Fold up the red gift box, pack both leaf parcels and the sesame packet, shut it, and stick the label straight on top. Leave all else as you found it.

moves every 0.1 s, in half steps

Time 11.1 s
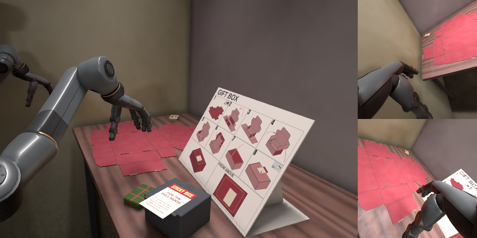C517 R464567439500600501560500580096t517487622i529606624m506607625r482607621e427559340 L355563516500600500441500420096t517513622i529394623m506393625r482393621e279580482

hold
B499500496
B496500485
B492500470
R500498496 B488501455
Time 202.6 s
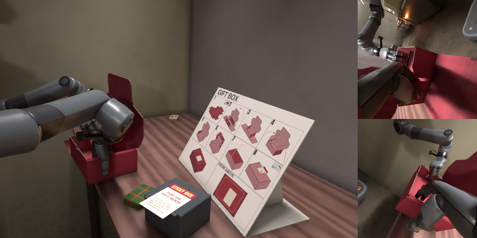C517 R445592428494600505451492587061t517511624i527585625m506593625r483594621e423533328 L422593486549586512477500597000t515461623i524446625m506449624r487453619e316567475

R502504501498496499500t500509500
R501502503t500509500i500502500 Lt502477490r501507496
R502502505499496497500t500508500
Rt500497500
R501504503499498497500t500501499i500496500m500498500
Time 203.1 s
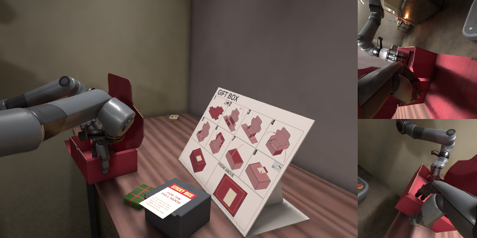C517 R445592429496600505448494585053t517523624i528590625m506593625r483594621e423534329 L422593486549586512477500597000t515461623i524446625m506449624r487453619e316567475

R503504504499496497500t500500499
R502504505498496499500t500504499i500494500m500496500
R503502504498496499500
R503502504499496497500
R503502504499498497500t500502500i500497500m500498500
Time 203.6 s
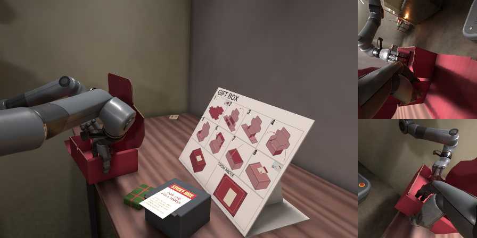C517 R446593429497600504445495583048t517523623i527586625m506590625r483594621e424534331 L422593486549586512477500597000t515461623i524446625m506449624r487453619e316567475

R503504504497498496500t500502500i500497500m500498500
R501510503495498497500i500497500
R498516503491500495500t500502500i500497500m500498500e505492512
R497518505490500492500t500502500i500497500m500498500
R500518504490500492500t500502500
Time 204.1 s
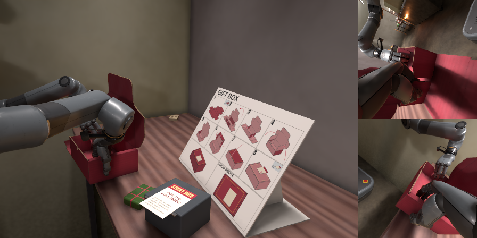C517 R446595430501600499444502583043t517526623i527583625m506587625r483594621e424532334 L422593486549586512477500597000t515461623i524446626m506449624r487453619e316567475

R498520503490500494500t500502500i500497500m500498500
R498518503490500494500t500504499i500497500m500498500
R498510503494500494500t500505499i500496500m500497500r500499500
Rt500507499i500496500
Rt501508498m500497499
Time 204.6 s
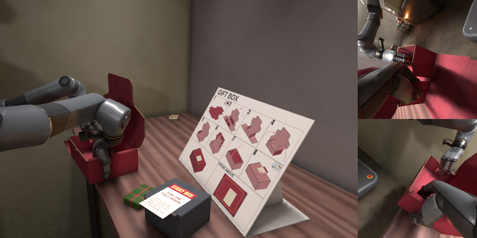C517 R445599430507599491444511582037t517527623i526579625m506584625r483593621e425532336 L422593486549586512477500597000t515461623i524446626m506449624r487453619e316567475

Rt501509498i500496500r500499500
Rt501510497i500495499m500497499r500499500
Rt501510498i500495499
Rt501511497i500495499m500497500r500498500
R502500501t501511497i500495499
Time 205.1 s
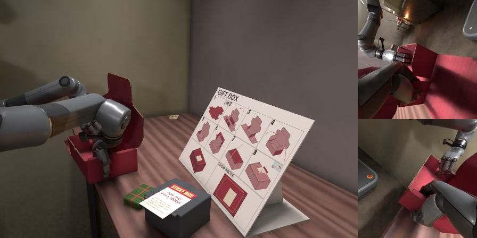C517 R446599430507599491444511582029t518532622i526575624m506580624r483592621e425533336 L422593486549586512477500597000t515461623i524445626m506449624r487453619e316568475

R503500499t500511497i500494499m500497500r500498500
R501500498t500511497i500494499m500497500r500498500
R500500500t500511497i500494500m500497500r500498500
R502500501t500511497i500494500m500497500r500497500
R502498501503500504500t501511496i500494499m500497499r500497500
